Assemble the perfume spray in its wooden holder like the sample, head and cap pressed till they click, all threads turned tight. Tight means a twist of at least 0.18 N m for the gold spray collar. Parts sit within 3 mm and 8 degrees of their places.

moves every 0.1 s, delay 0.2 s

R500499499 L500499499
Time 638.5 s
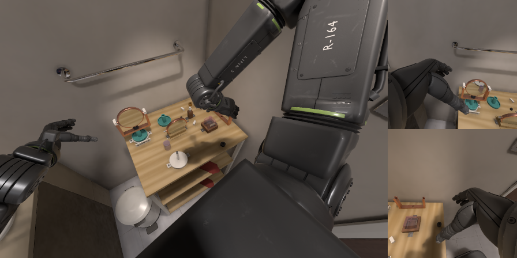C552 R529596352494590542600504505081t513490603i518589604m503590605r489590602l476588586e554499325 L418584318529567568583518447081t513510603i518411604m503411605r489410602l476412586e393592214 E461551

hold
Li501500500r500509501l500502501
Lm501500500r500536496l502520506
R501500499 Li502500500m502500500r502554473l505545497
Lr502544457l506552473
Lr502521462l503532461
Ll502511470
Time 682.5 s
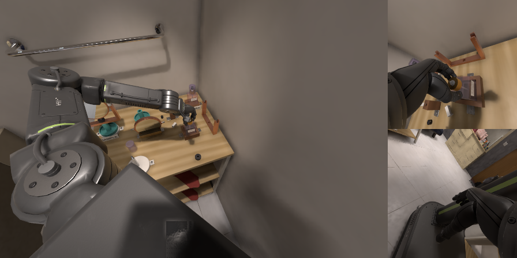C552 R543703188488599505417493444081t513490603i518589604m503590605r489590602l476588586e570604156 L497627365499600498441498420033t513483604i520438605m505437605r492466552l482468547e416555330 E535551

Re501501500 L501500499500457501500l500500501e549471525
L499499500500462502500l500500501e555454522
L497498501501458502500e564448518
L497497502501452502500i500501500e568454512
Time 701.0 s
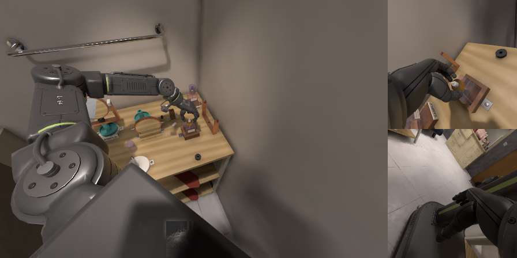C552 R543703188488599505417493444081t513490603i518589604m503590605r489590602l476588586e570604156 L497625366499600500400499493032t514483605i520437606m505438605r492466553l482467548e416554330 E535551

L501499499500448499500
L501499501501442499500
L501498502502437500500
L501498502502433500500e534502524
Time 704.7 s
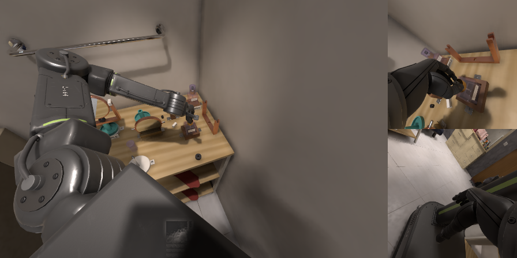C552 R543703188488599505417493444081t513490603i518589604m503590605r489590602l476588586e571604157 L497625367500600501467501406013t523472603i519446604m503447604r492464548l482465544e423547335 E535551

L502485499500501500500t493503501i500497501m501496500r500500503l500500501e490505494
L500472500502500500500t490507502i501497501m501495501r500502507l501503505e486506491
L489466505507495498500t490510502i501495501m501494501l501502506e477509485
L478472511512490496500t495508501r500501504e474509482
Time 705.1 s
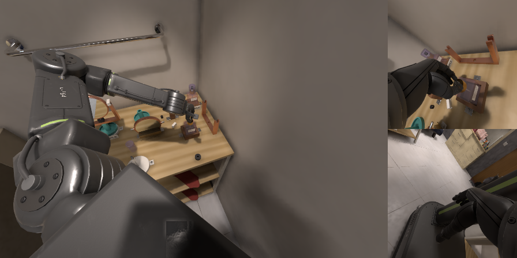C552 R543703188488599505417493444081t513490603i518589604m503590605r489590602l476588586e570604155 L497622366501600501466501406014t519472603i519445605m504445604r491465549l482465544e421547333 E535551

L470483516515486495500t498504500r500500502
L468490518516484495500
L468494519514482495500
L468497519512481495500
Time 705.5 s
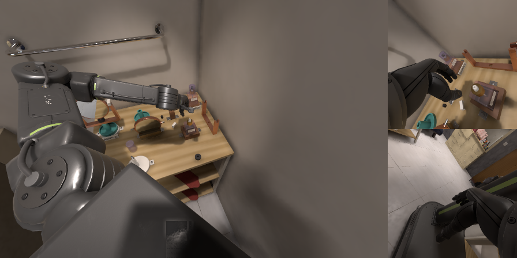C552 R543703188488599505417493444081t513490603i518589604m503590605r489590602l476588586e570604156 L490614371504599515478515404028t513481605i520441605m505440605r491466555l482467549e413551328 E535551

L468499520509480495500
L468500520507479495500
L469502520505478496500
L469504520503477496500
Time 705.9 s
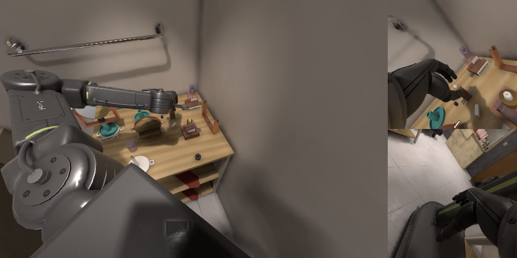C552 R543703188488599505417493444081t513490603i518589604m503590605r489590602l476588586e570604156 L478612379505596529502529404028t513481605i520441605m505440605r491466555l482467550e408553323 E535551

L469509520501477496500
L471513520499478495500
L473519518496478495500
L476523516493479496500
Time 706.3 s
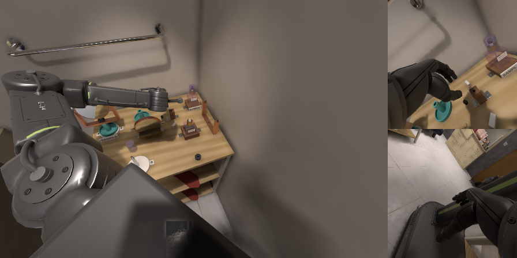C552 R543703188488599505417493444081t513490603i518589604m503590605r489590602l476588586e570604156 L467615386502594533530531410028t513481605i520441605m505440605r491466555l482467550e408554323 E535551

L480527514490480496500
L485531512488481497500
L489533509485483497500e523499519
L493535506484484498500e527500520
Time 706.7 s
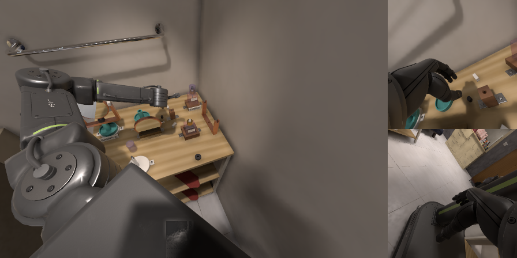C552 R543703188488599505417493444081t513490603i518589604m503590605r489590602l476588586e570604156 L459623392500597524554521418028t513481605i520441605m505440605r491466555l482467550e411554326 E535551

L496533504485487498500
L498530503487491499500
L499519501492495499500
L500508500496498500500
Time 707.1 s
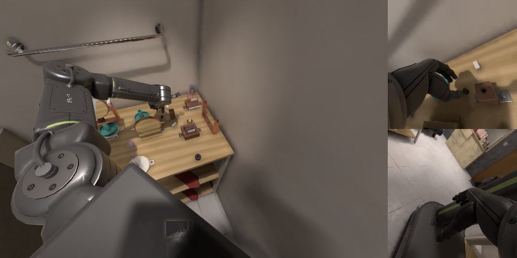C552 R543703188488599505417493444081t513490603i518589604m503590605r489590602l476588586e570604155 L456635394500600508567506426028t513481605i520441605m505440605r491466555l482467550e420555333 E535551

L500501499
hold
hold
L499508499
L499517499t500497500i500503500m500503500
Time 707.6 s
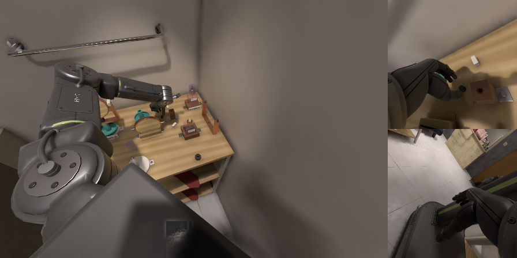C552 R543703188488599505417493444081t513490603i518589604m503590605r489590602l476588586e570604155 L456640394500600500571500429028t513481605i520441605m505440605r491466555l482467550e424556335 E535551

L500521498t500494499m500502499
L500518499t500497500m500502500
L500510499m500501500
L500504499
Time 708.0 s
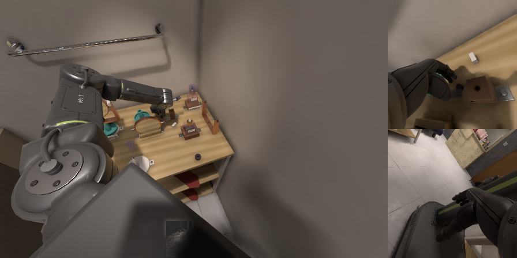C552 R543703188488599505417493444081t513490603i518589604m503590605r489590602l476588586e570604155 L456644394500600500571500429024t513479605i520443605m505442605r491466555l482467550e426558336 E535551

hold
Lt500498500i500503500m500503500
L500499499t500495500i500505500m500505500
Li500505500
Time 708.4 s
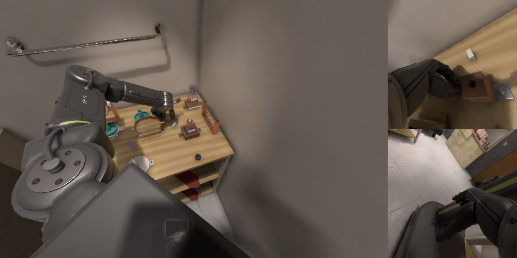C552 R543703188488599505417493444081t513490603i518589604m503590605r489590602l476588586e570604155 L456647394500600500571500429022t513478605i520444605m505443605r491466555l482467550e427559337 E535551

Lt500495500i500506500m500505500
Lt500495500i500506500m500505500
Lt500495500i500506500m500505500
Lt500500499i499501500m500505500
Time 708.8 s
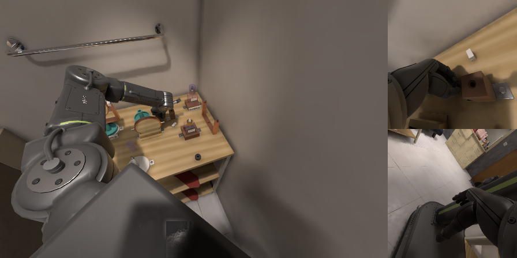C552 R543703188488599505417493444081t513490603i518589604m503590605r489590602l476588586e570604155 L456647394500600500571500429013t513474605i520449605m505447605r491466555l482467550e427559336 E535551

Lt500495498i499503499m500501499
Lt501490497i498505498m500502498r500500498l500499498
Li499504498l500500498
Lt501491498r500500498
